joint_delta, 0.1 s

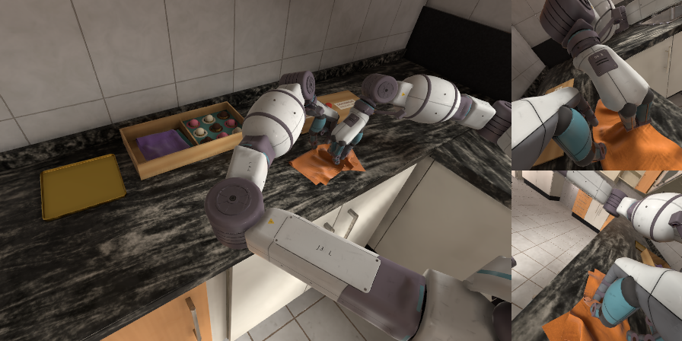R joints 118 39 -76 104 -72 70 145, 673 -4 32, -1 0 -100, -12 99 0, 0, tips 22 49 151, 25 69 153, 9 55 79. L joints 120 35 -76 89 110 -71 -30, 758 10 46, -13 -2 -99, -11 99 0, 23, tips 21 -28 153, 23 -88 155, 9 -55 92. Torso joints 308. Base. Camera 181 621 662, 61 -38 -70, -46 -88 7

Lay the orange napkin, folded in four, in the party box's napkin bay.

Rt501511496i502490497m500500501 L498501500503499502501499t500500500i500500500m500500499 B500500500
